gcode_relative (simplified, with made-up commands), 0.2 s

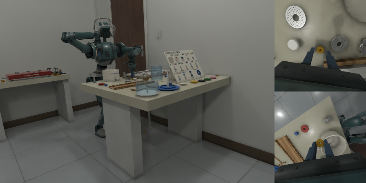R 329 -330 983, 0 1 -100, -91 42 0, 24. L 503 -69 775, 0 0 -100, -87 49 0, 40. Base. Camera 1826 -1471 1055, -66 72 -22, 75 66 -6

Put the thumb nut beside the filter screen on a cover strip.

T1 G91 G1 X0.0 Y0.0 Z0.0 A0.0 B0.0 C0.0 S0.2
T2 G91 G1 X-0.1 Y0.9 Z-12.7
